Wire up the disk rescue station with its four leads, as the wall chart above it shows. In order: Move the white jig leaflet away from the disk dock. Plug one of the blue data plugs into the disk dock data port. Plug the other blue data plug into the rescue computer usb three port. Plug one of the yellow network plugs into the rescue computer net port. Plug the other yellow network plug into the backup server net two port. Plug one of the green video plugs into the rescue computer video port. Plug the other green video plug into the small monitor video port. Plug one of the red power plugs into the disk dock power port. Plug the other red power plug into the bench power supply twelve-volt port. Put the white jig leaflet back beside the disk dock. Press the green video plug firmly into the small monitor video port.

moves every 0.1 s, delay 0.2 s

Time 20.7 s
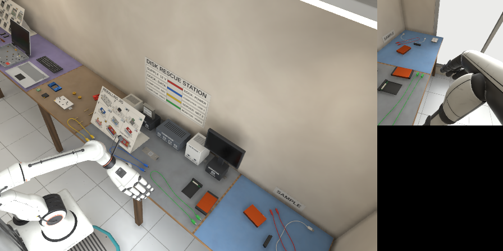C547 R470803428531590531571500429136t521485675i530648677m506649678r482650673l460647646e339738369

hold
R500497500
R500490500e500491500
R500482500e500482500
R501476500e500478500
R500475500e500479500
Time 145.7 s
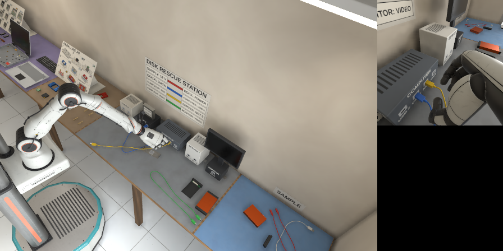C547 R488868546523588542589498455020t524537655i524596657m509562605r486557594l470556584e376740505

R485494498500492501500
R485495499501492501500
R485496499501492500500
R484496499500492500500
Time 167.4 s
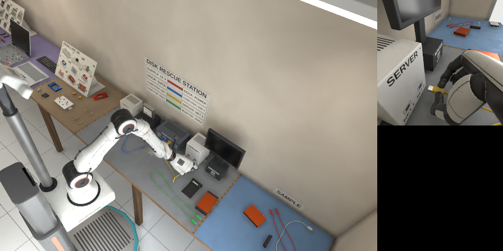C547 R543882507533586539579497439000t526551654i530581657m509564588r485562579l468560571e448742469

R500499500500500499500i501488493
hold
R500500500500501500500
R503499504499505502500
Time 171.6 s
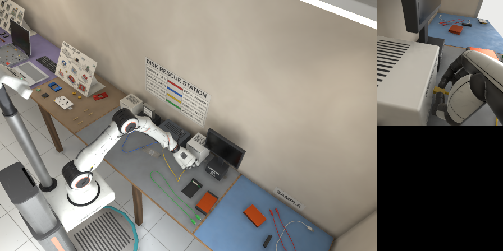C547 R548882515535588531568498427000t523551654i526581657m509564588r485562579l468559572e448748476

R499498498
R498499498
hold
R498499499500500500500t505525486i505476484
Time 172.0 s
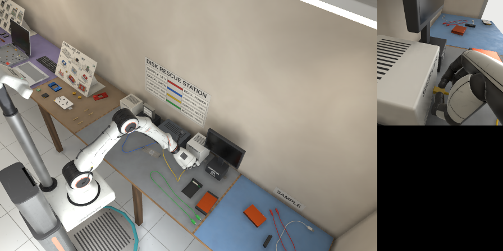C547 R548882514534588532572498430001t524551654i526581657m509564588r485562579l468559572e448747475

Rt505525486
Rt505526485i505474483
Rt505525486i505476484
Ri504475484
R498498498t505527485i505474483
hold
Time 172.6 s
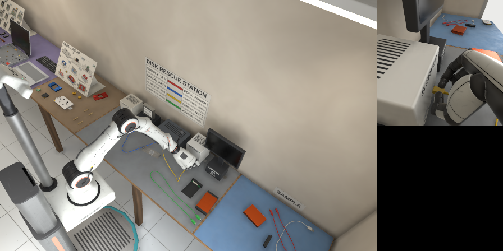C547 R548882514534588532572498430001t525551654i526581657m509564588r485562579l468559572e448747475

hold
R499499499t503520490i503480488
R500499500t501507497i501493497
Rt499499500i499500500l500500501
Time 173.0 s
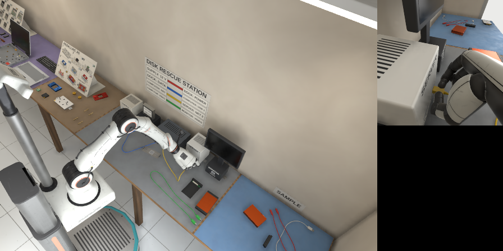C547 R547882514534589532572498430000t526551654i527581657m509564588r485562579l468559572e448747475

R500498501t500498500i499501500l500500501
Rt500498500i499502500l501500500
R500498500t501498500i500502500l501500500
R500497500t500495500i499506499m500499503r500499502l501499501
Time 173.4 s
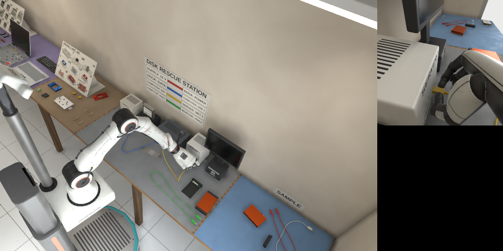C547 R548882514534588532572498430003t525549655i527583657m509564588r485562579l468559572e448747475

R499495499t499489501i498512499m500499508r500500505l500500504
R498491498500502500500m500499508r500498505l501499505
R497487496500505500500t499494500m500500509r501497509l502497508
R494481492500508500500m500500508r501498506
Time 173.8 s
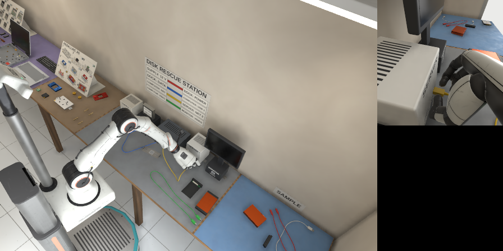C547 R548880514534588532571498429018t525539655i525595656m509563596r485561584l468559576e447745474

R493476487500511500500m500499507r500501504l500500504
R493479477500513500500r500500503l500500503
R494483467500515500500r500498504
R495486460500517501500
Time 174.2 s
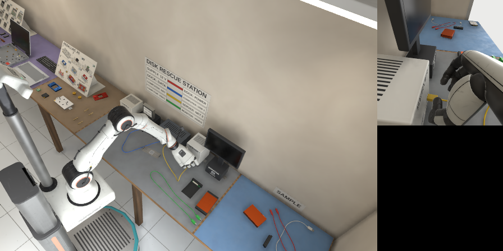C547 R545871508539588527559498419021t524537655i524596656m509562605r486559591l469556583e443740472

R495487457500518501500l501499501
R495487457500518500500
R495488457500518500500
R495491457500518501500
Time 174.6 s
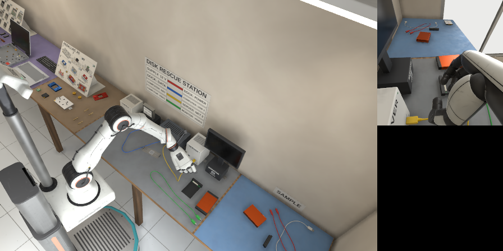C547 R544865490545588517536499407021t524537655i524596656m509562605r486557594l470555585e441736467

R495494455499518501500
R495497455499518501500
R495499455500518500500
R495502455500518500500
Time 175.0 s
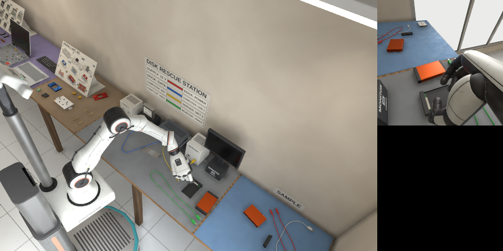C547 R542862471547588505511500401021t524537655i524596656m509562605r486557594l470555585e442734462

R495506456499518500500
R495509456499519501500
R495511456500519501500
R494512457500518500500
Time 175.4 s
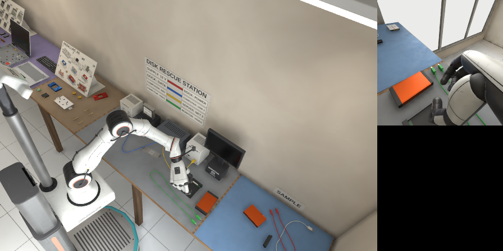C547 R540864451547588492484500401020t524537655i524596656m509562605r486557594l470555585e446736458

R494513457499518500500
R495513460499517500500
R496511464500515500500
R496507474500511500500
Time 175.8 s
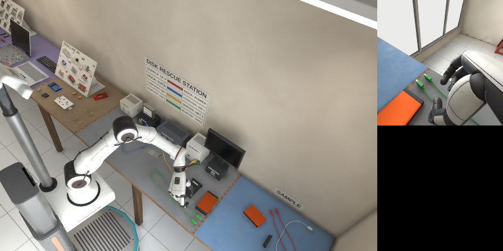C547 R538870432543588480458500409020t524537655i524596656m509562605r486557594l470555585e454740454

R497504484499507500500
R498502492
R499500498500501500500
hold
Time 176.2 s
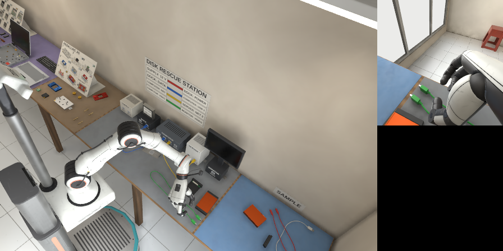C547 R537873424541588475448500415020t524537655i524596656m509562605r486557594l470555585e457743451

hold
R502502495500501500500
R505507489500503500500
R508514482500505500500
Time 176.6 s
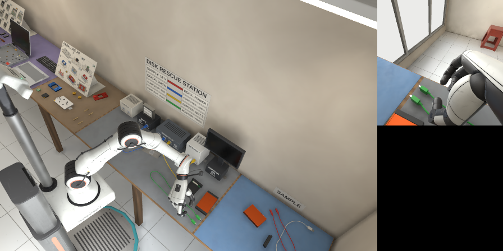C547 R538873423540588475447500415020t524537655i524596656m509562605r486557594l470555585e458744451

R512518477500507500500
R513519475500507500500
R511518477500506500500
R506516485500504499500
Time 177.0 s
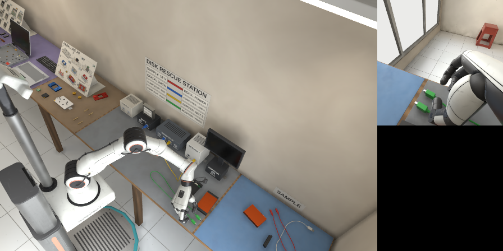C547 R543881414537588471439500421020t524537655i524596656m509562605r486557594l470555585e465752447

R502512493
R497505497
R493500496
R493499495t499500500
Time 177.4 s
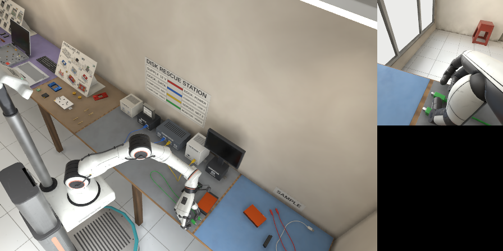C547 R545886410537588470436500423020t525537655i524596656m509562605r486557594l470555585e469757445

R494498495
R493499495
R494499496t499500500
R495500497t499500500
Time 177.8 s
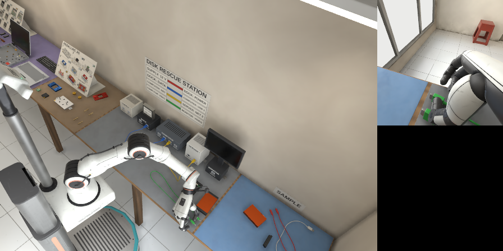C547 R542886407537588470437501423020t524537655i524596656m509562605r486557594l470555585e468755444

R496501498t499500500
R500502501
R504502504
R503503503t501500500
